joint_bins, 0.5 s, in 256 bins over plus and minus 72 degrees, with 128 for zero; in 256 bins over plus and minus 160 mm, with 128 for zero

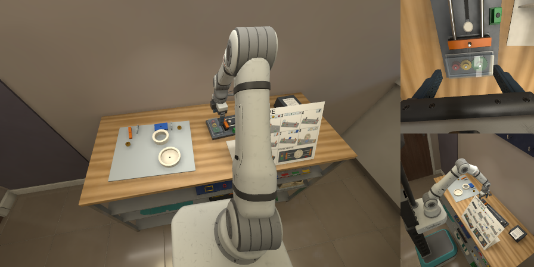R joints 6 41 99 0 40 78, 618 -55 103, 0 0 -100, -99 -12 0, 92. Torso joints 598. Base. Head -9 52. Camera -2 139 763, 61 -9 -78, -15 -99 0

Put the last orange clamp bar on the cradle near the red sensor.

105 130 123 127 131 151 228 128 128 128 128 128 128
